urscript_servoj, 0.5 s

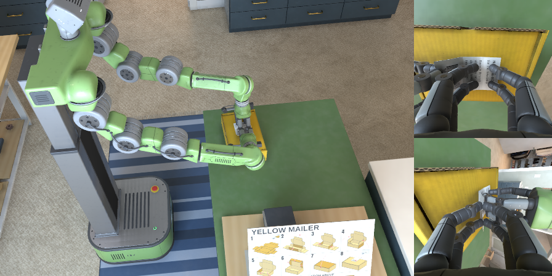R joints 8 35 28 18 96 -112 -65, 637 -59 907, 1 87 -50, 0 50 87, 0, tips 19 -7 146, 18 6 146, -18 6 146, -18 -6 145. L joints -18 36 43 12 35 -110 -32, 634 15 888, 2 -1 -100, -7 100 -1, 17, tips 18 18 146, 18 -15 145, -18 -16 145, -18 18 146. Torso joints 705. Base. Camera 446 -1224 2350, 1 63 -78, 100 -8 -5
servoj([0.1400, 0.6178, 0.4842, 0.3139, 1.6707, -1.9555, -1.1328]) # right
rq_move(255) # right
set_thumb([0.019, -0.007, 0.146]) # right
set_index([0.018, 0.006, 0.146]) # right
set_middle([-0.018, 0.006, 0.146]) # right
set_ring([-0.018, -0.006, 0.145]) # right
servoj([-0.3184, 0.6365, 0.7560, 0.2051, 0.6195, -1.9189, -0.5625]) # left
rq_move(220) # left
set_thumb([0.018, 0.018, 0.146]) # left
set_index([0.018, -0.015, 0.145]) # left
set_middle([-0.018, -0.016, 0.145]) # left
set_ring([-0.018, 0.018, 0.146]) # left
set_torso([0.705])
set_base([0.000, 0.000, 0.0000])

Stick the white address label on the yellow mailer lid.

servoj([0.1406, 0.6280, 0.4765, 0.3093, 1.6713, -1.9557, -1.1337]) # right
rq_move(249) # right
set_thumb([0.019, -0.011, 0.146]) # right
set_index([0.018, 0.009, 0.146]) # right
set_middle([-0.018, 0.010, 0.146]) # right
set_ring([-0.018, -0.009, 0.146]) # right
servoj([-0.3165, 0.6644, 0.7027, 0.1966, 0.6101, -1.8978, -0.5733]) # left
rq_move(204) # left
set_thumb([0.018, 0.018, 0.147]) # left
set_index([0.018, -0.024, 0.148]) # left
set_middle([-0.018, -0.023, 0.149]) # left
set_ring([-0.018, 0.018, 0.147]) # left
set_base([0.000, 0.000, -0.0001])
